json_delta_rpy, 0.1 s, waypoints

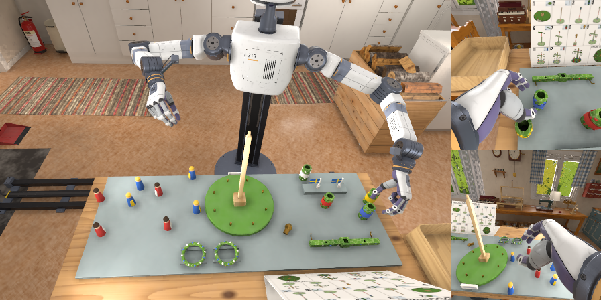R 540 -266 314, 29 60 -74, 94 -3 35, 36, tips 15 21 125, 23 72 126, 6 73 126, -10 40 66, -21 39 60. L 586 509 92, 27 -51 -82, -88 -47 0, 52, tips 15 -13 125, 24 -80 126, 6 -80 125, -10 -40 66, -21 -39 59. Base. Camera 1194 5 891, -68 -9 -72, -18 98 4

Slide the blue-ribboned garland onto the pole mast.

{"right": {"position": {"x": 0.8, "y": -0.7, "z": -0.7}, "rotation": {"roll": 0.4, "pitch": 0.4, "yaw": 0.4}, "grip": 0.37, "thumb": {"thumb_x": 0.1, "thumb_y": -0.2, "thumb_z": 0.0}, "index": {"index_x": 0.5, "index_y": 0.4, "index_z": -0.2}, "middle": {"middle_x": -0.2, "middle_y": 0.2, "middle_z": -0.1}, "ring": {"ring_x": -0.1, "ring_y": 0.1, "ring_z": 0.2}, "little": {"little_x": 0.4, "little_y": 0.0, "little_z": 0.5}}, "left": {"position": {"x": 2.3, "y": -1.6, "z": -2.0}, "grip": 0.53, "thumb": {"thumb_x": 0.1, "thumb_y": -0.1, "thumb_z": 0.0}, "index": {"index_x": 0.0, "index_y": -0.1, "index_z": 0.0}, "middle": {"middle_x": 0.0, "middle_y": -0.1, "middle_z": 0.0}, "ring": {"ring_x": 0.0, "ring_y": 0.0, "ring_z": -1.8}, "little": {"little_x": 0.3, "little_y": 0.0, "little_z": 0.1}}, "base": {"forward": 0.1, "left": -0.7, "turn_left": 0.0}}
